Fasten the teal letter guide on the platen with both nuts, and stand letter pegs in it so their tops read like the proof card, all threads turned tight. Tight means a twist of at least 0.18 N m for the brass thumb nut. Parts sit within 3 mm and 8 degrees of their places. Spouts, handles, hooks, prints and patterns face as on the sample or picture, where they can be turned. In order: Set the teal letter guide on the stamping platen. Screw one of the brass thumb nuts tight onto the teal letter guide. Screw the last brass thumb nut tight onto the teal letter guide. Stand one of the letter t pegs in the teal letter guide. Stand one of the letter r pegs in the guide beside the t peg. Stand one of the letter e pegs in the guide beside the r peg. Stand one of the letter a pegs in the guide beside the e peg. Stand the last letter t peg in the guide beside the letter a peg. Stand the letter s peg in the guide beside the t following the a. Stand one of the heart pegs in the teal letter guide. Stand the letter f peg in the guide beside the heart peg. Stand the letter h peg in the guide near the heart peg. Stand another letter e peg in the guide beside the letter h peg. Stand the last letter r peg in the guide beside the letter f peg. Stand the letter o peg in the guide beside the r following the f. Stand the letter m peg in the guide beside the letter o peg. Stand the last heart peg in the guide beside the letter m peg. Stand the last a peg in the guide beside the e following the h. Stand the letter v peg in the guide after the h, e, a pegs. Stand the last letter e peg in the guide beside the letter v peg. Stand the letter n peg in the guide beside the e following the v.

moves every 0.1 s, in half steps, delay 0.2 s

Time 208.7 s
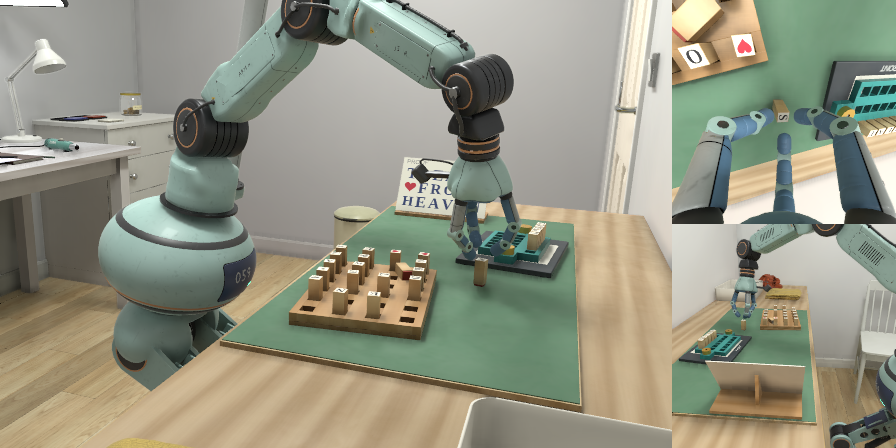C514 R559566492514597521580476555028t500478647i519511646m481512646e495479541

R504500508484514512500
R504500504492508506500
R502500502
R500500502498500502500
hold
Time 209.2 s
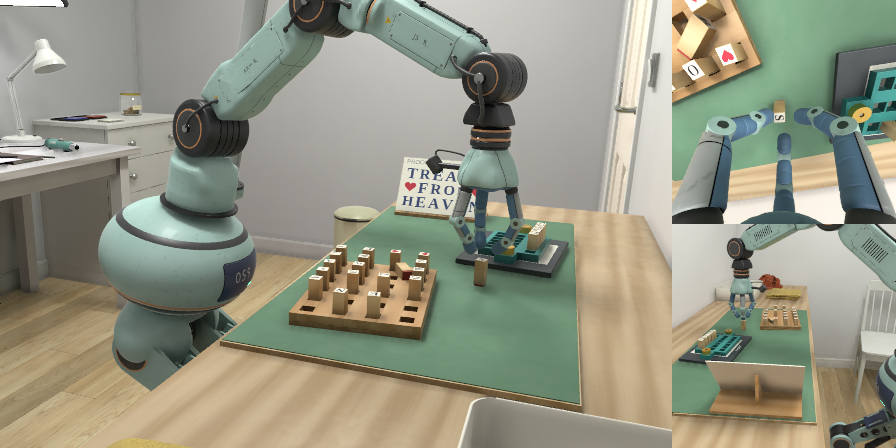C514 R560566494501600501590499543028t500478647i519511646m481512646e497477547

R500500500500500500500
hold
R498502496502494500500
R496504492502490500500
R494514492500492500500
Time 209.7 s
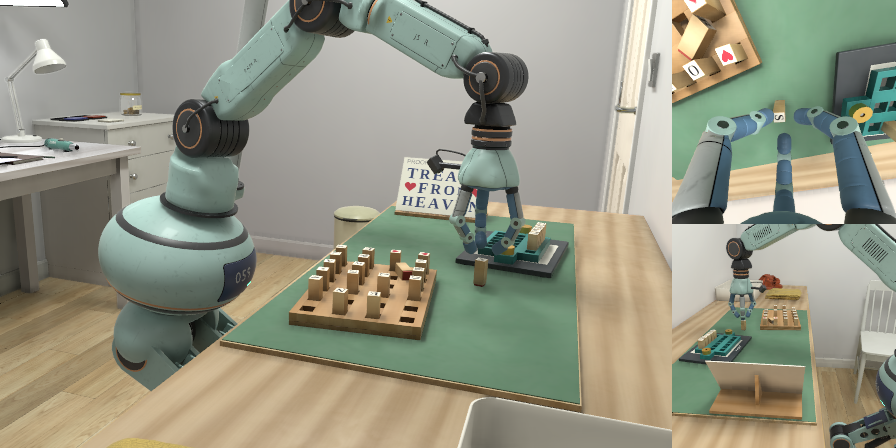C514 R560566494500600500590500543028t500478647i519511646m481512646e497477548

R496524496500494500500
R498522498
R500516500
R500508500
hold
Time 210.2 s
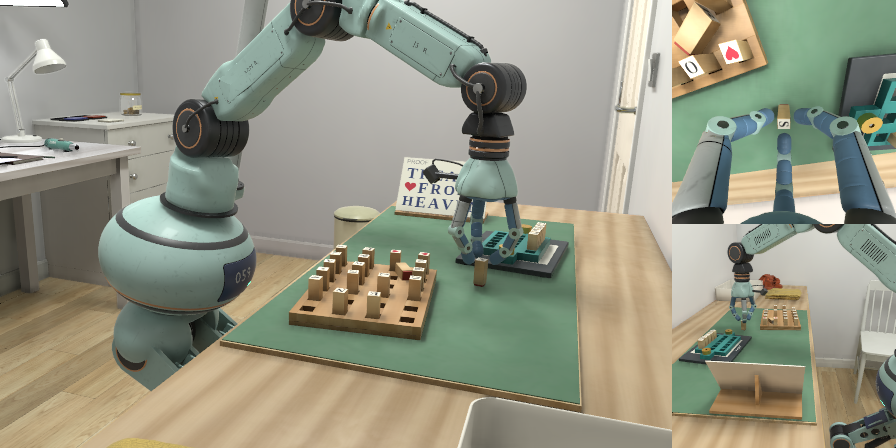C514 R559570493500600501588500548028t500478647i519511646m481512646e498478546

R500500500
hold
Rt500506500i496498500m504497500
hold
Ri496498500
Rt500502499i499499499
Rt500504498i496497498m504498498
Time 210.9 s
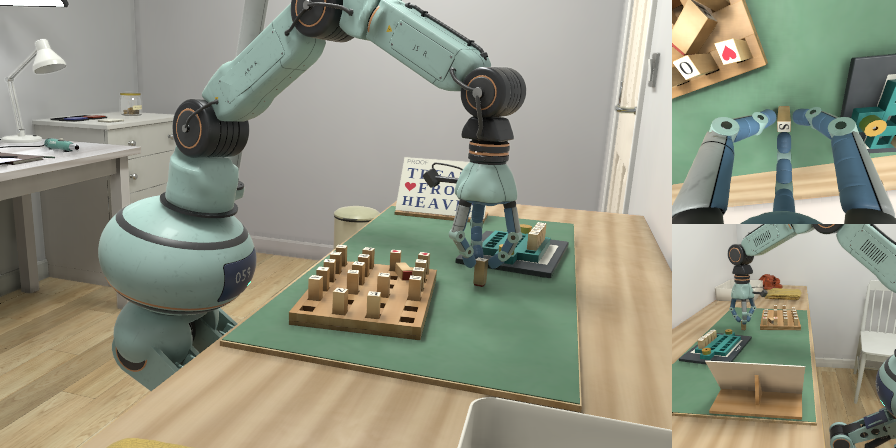C514 R559571493500600501588500548021t500482647i517510647m483510646e498479546

hold
Ri496498499
hold
hold
R500492500
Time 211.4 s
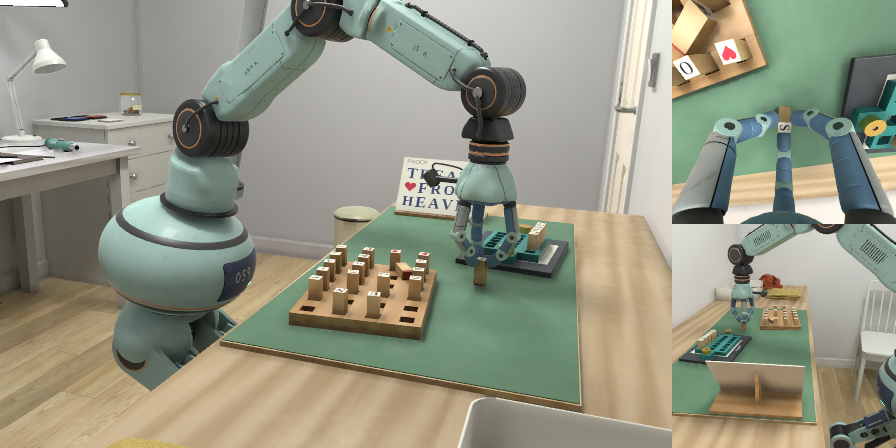C514 R559571493500600501588500548016t500485646i515508646m485508646e498479546

R500480500
R500462500
R500448500
R500438500
R504434502500504500500
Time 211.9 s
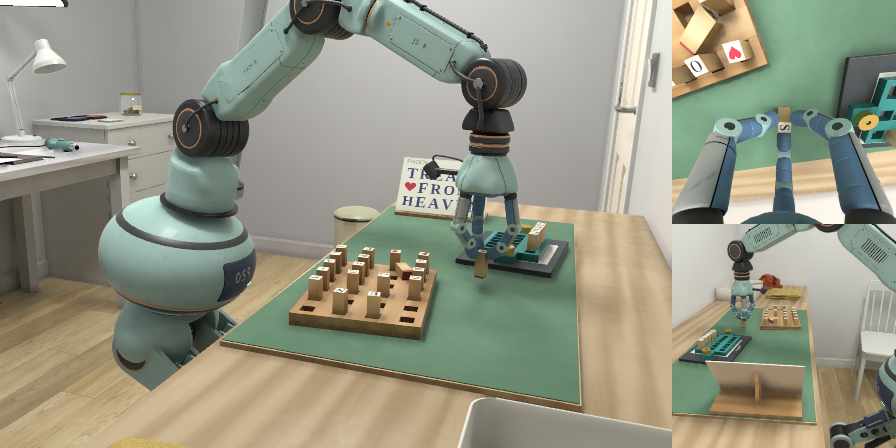C514 R559567493500600501588500548016t500485646i515508646m485508646e497477547

R512448508500516500500
R520464518500530502500
R534480532500552500500
R546494544500570500500
R554500554502582500500
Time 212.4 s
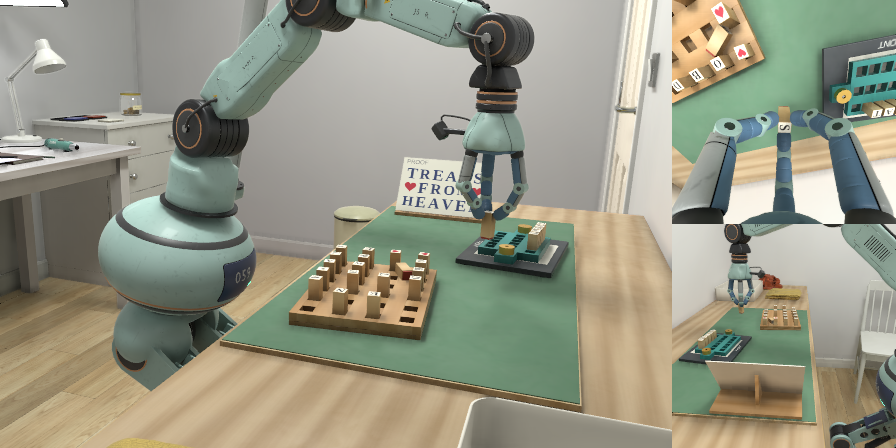C514 R561552495499600500593500537016t500485646i515508646m485508646e496474549

R560500556502590500500
R560500558502594500500
R558500556500592500500
R552502550500582500500
R546506544500568498500
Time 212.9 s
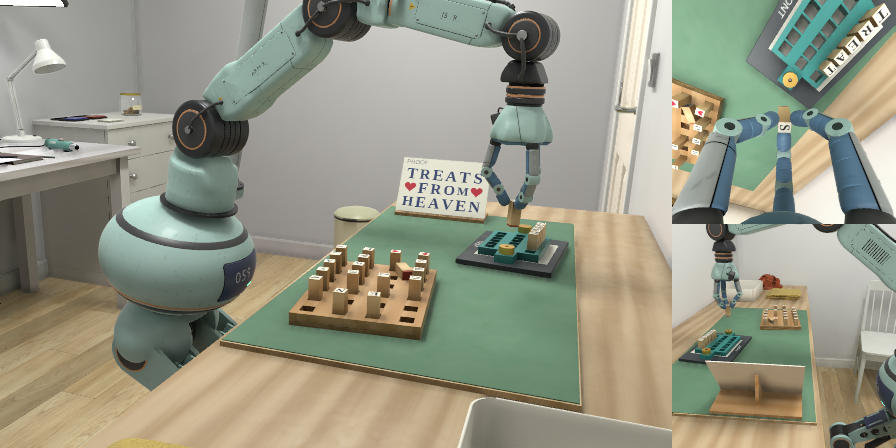C514 R576551510499600501592501461016t500485646i515508646m485508646e503479554

R530516530500548498500
R518524518502530500500i496497498m502499499
R508524506502514500500
R502516500
R498508500
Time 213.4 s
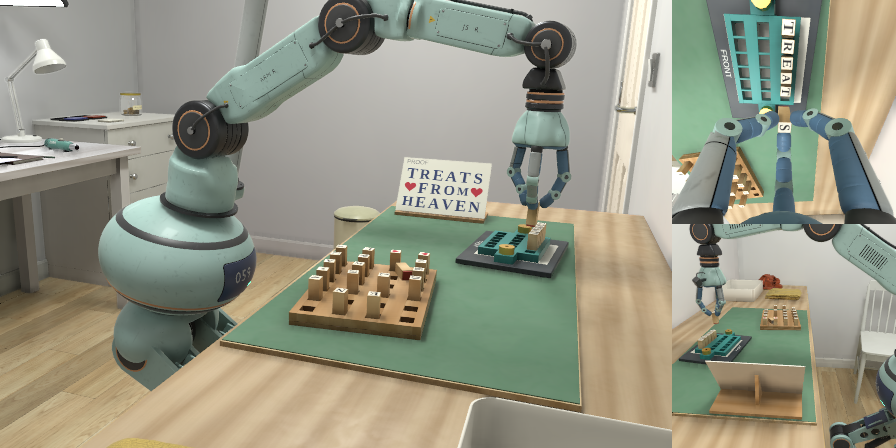C514 R586554520499600501557501418016t500485646i515508646m485508646e510485557

hold
hold
hold
R502500502498496500500
R502502502494494498500
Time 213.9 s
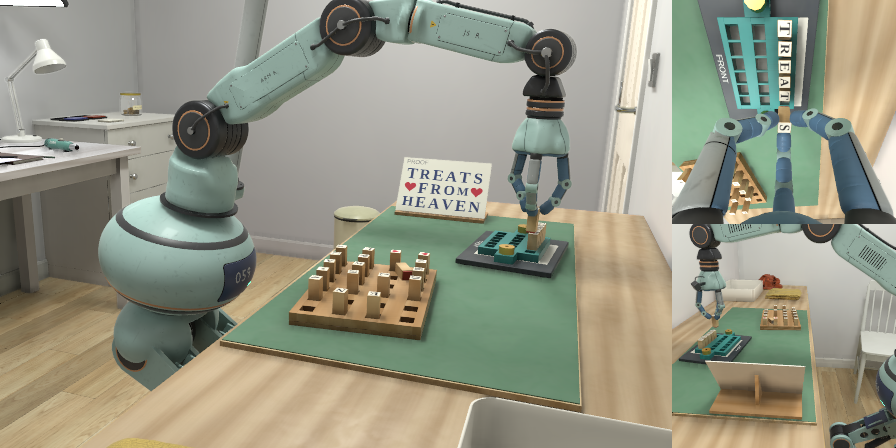C514 R587556520499600501556501417016t500485646i514508646m485509646e510485557

R500510502494494498500
R500518502496494500500
R500526502
R500532502
R500530500
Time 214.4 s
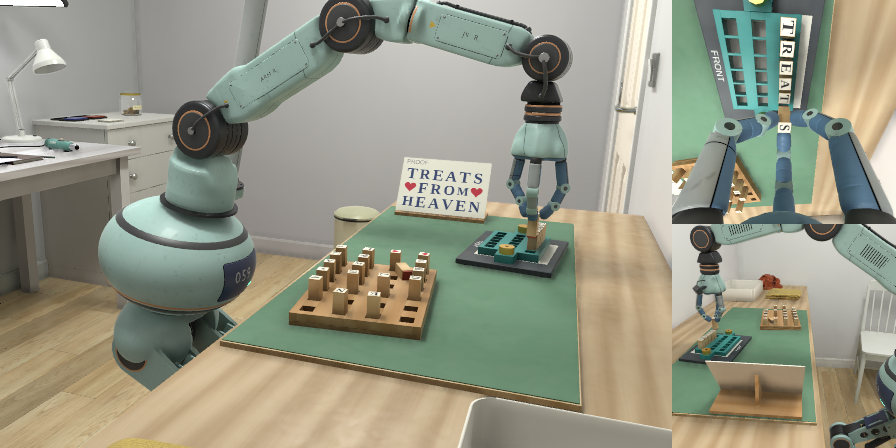C514 R587559520500600498560498420016t500485646i514508646m485509646e509484558

R500526500
R500522500
R500520500
R500514500
R500508500
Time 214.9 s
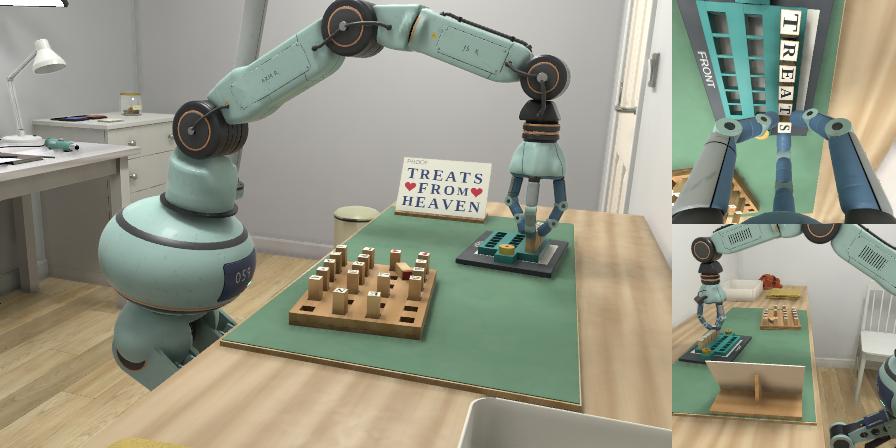C514 R587567520500600497560498420016t500485646i514508646m485509646e510485558

hold
hold
hold
hold
Rt500501500i498498499m501500500
Rt500499500i500499500m500500501
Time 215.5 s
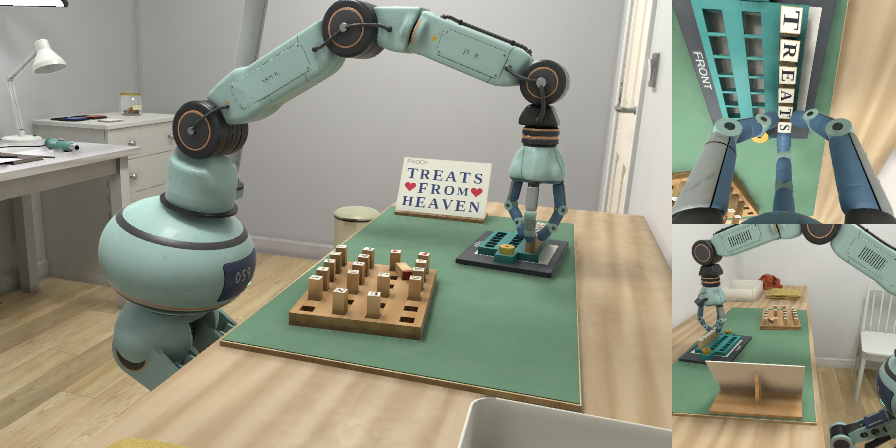C514 R587568520500600498560498420016t500485646i514509646m485508646e511486558

Rt500498500i502501500m498501500
Rt500498500i502501500
hold
Rt500499500m500500499
R500496500t500498500m500500501
R500486500t500498500i501500500
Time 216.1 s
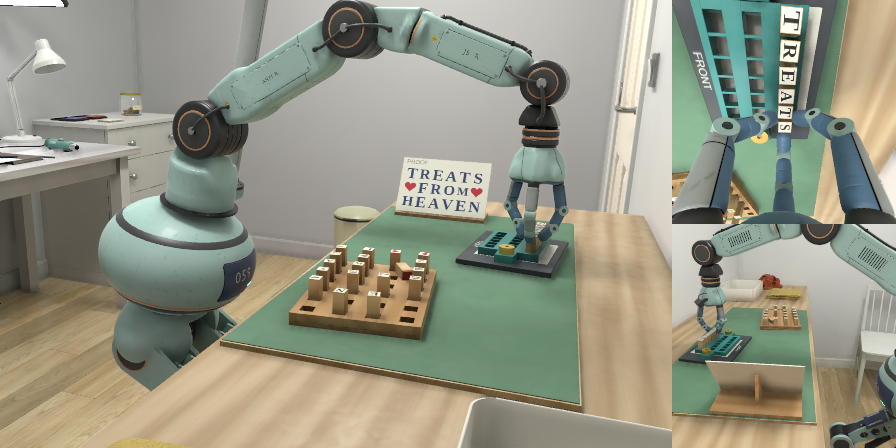C514 R587568520500600498560498420021t500483646i516510646m483509646e511486558

R498472500500502500500t500498500m499501501
R496458498500504500500
R486456492500516500500
R472466484500534498500
R452482474502556498500
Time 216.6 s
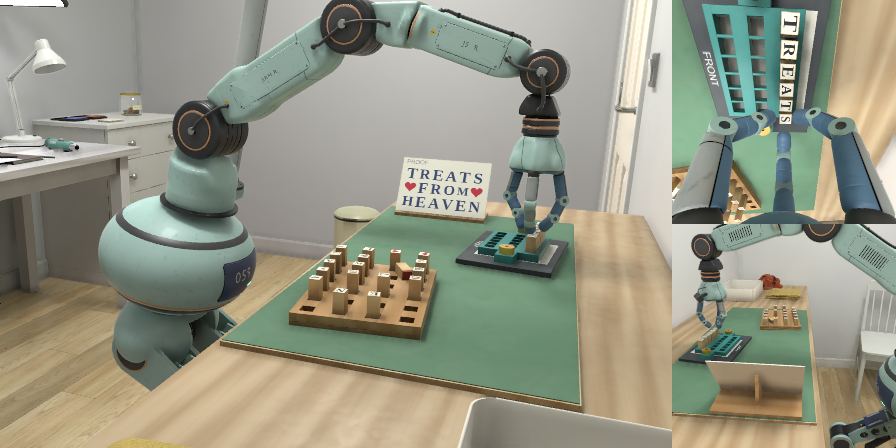C514 R586563520500600497559498419023t500480646i517510646m483510647e510484558

R434494466502576498500
R424500460502588498500
R418500458502594500500
R416500456502598500500
R418502456502598500500
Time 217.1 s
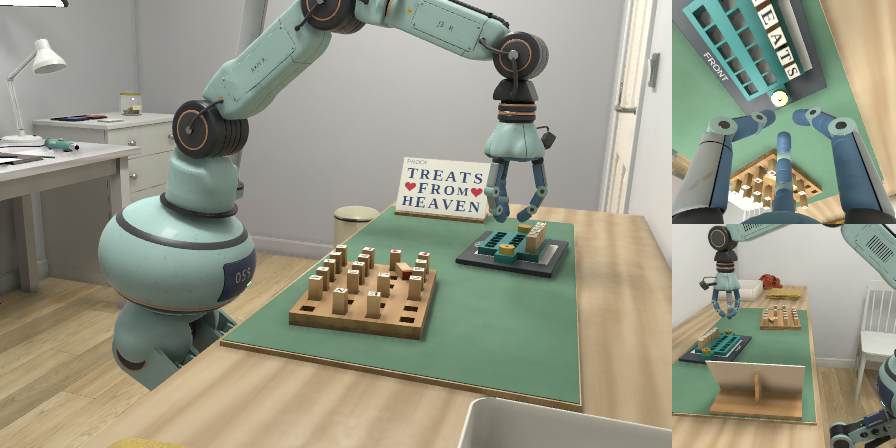C514 R572558513500600498505498400024t500480646i517510646m483510647e500474557

R418502458502596500500
R418502458502596500500
R424502460500590500500
R434504466500578502500
R452512476500558502500
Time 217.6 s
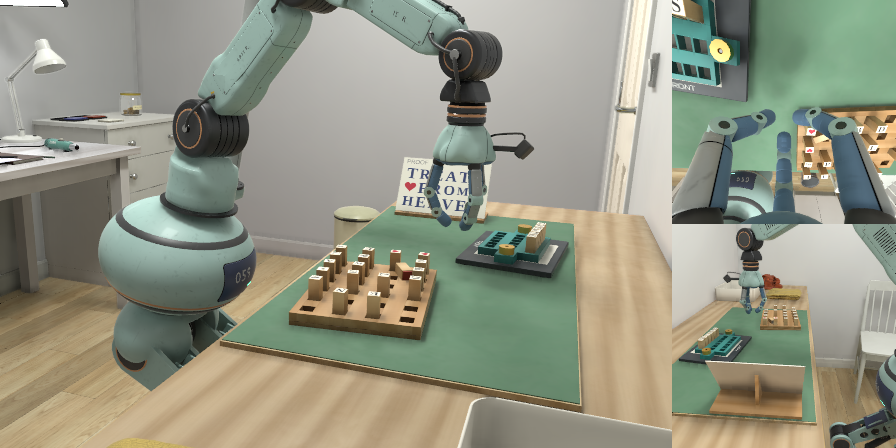C514 R549559501500600500422500437024t500480646i517510646m483510647e489465554

R470524484500536500500
R486528492500518500500
R494522498
R500514500
hold
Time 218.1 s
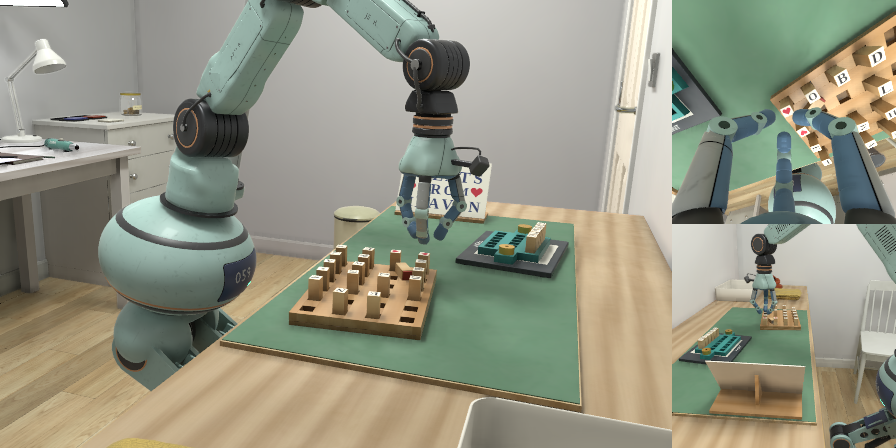C514 R538563495500600501402500480024t500480646i517510646m483510647e485464552

hold
hold
R500504498500502500500
R498510496502504500500
R498518496
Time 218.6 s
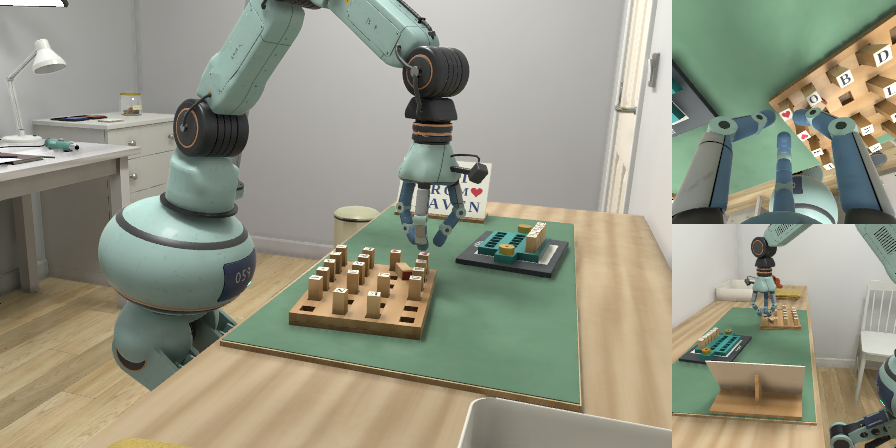C514 R538565495500600500402500481024t500480646i517510646m483510647e485464552

R500520498
R500518500
R500512500
R500506500
hold
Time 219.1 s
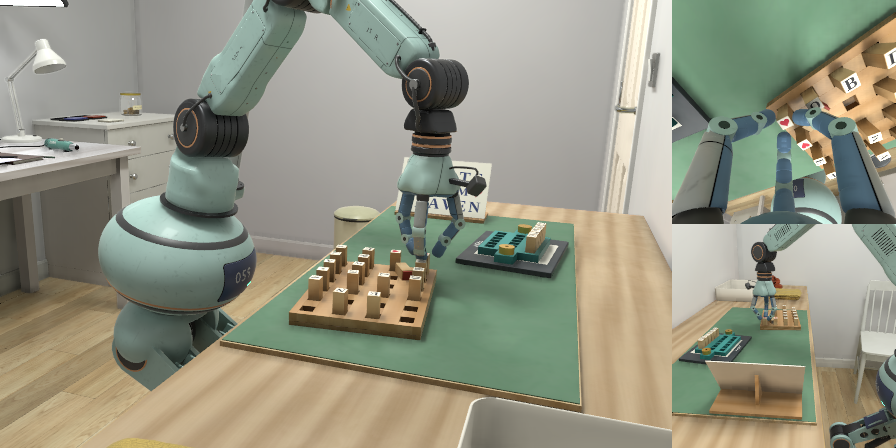C514 R538569494500600501402500482024t500480646i517510646m483510647e487466550

hold
Rt500504500i496498500m504498500
hold
Rt500500501i500499500m501499500
Rt500502499i496498498m504497498
hold
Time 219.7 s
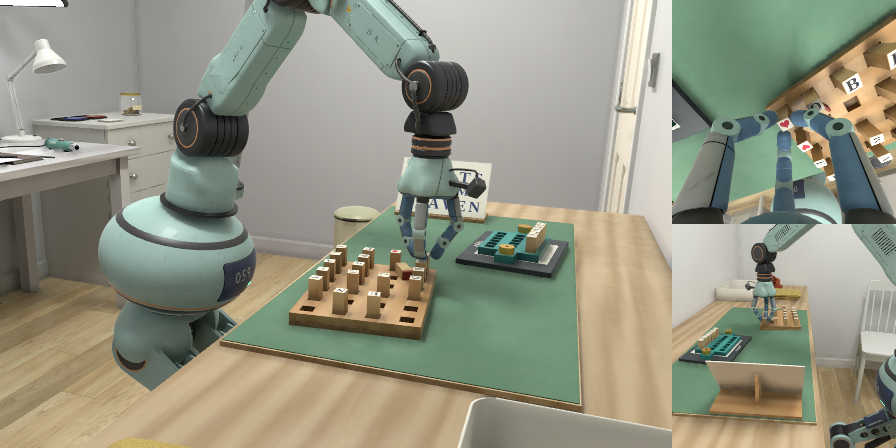C514 R538570494500600501402500482018t500483646i515509647m485509647e487466550

R500492500t500504498i496498498m505497498
R500480500t500503499i497498499
R500462500
R500446500
R502438502
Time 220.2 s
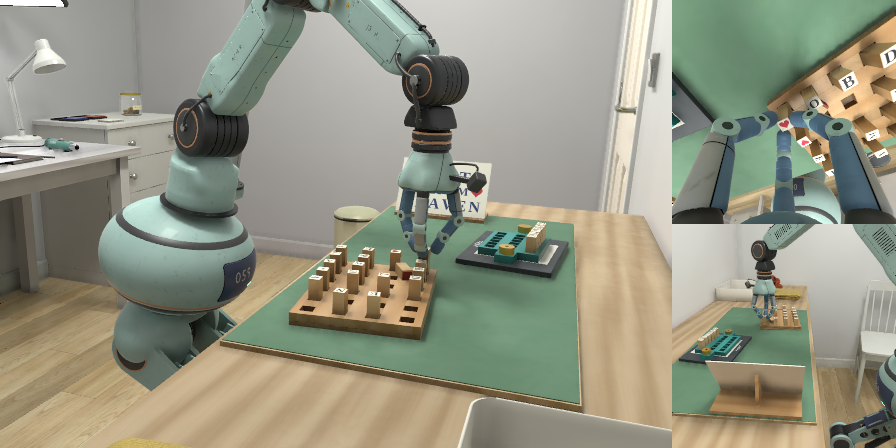C514 R538567494500600501402500482016t500483646i514508646m486508646e486466550

R506440506500502500500
R518454516
R532470530
R550484548500502500500
R562494562500504500500
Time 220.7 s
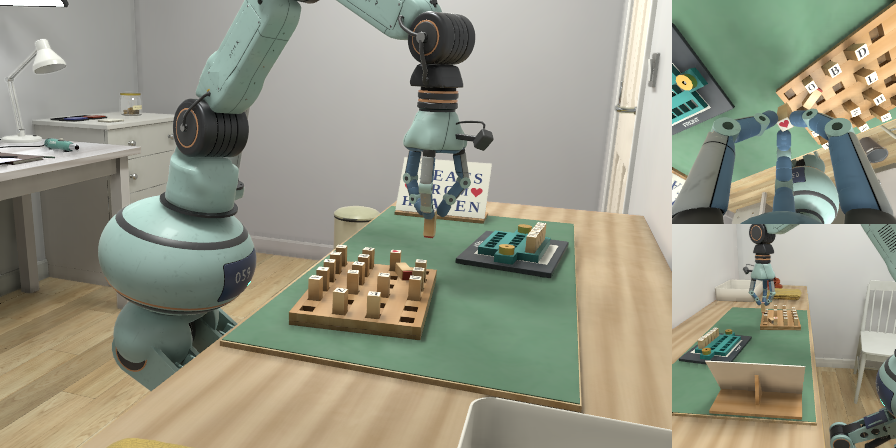C514 R540552497500600501401500483016t500483646i514508646m486508646e483462554

R570500570500504500500
R574502572500504500500
R576500574502504500500
R574500574502504500500
R574500574500504500500
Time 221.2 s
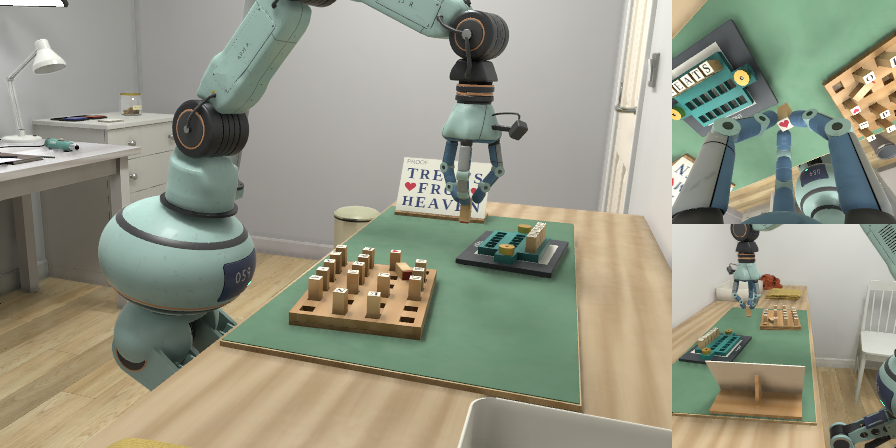C514 R556551512499600500401499486016t500483646i514508646m486508646e489463560

R574500574500504500500
R576500574500506498500
R572500572
R564502564502504500500
R554506554502504500500
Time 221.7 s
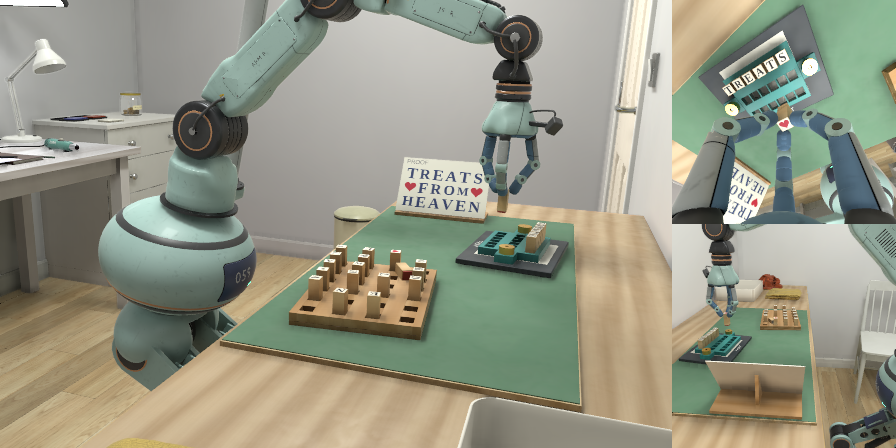C514 R579551535499600500400499491016t500483646i514508646m486508646e500469566

R538516538
R524524524
R510524510
R504516502
R500508500
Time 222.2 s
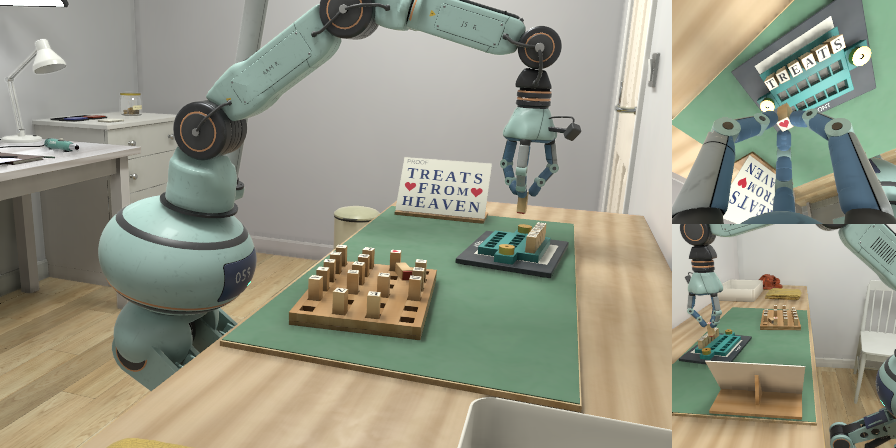C514 R590555546498600501400498493016t500483646i514508646m486508646e508477569

hold
hold
hold
R500506498500502498500
R500512496
R500520498
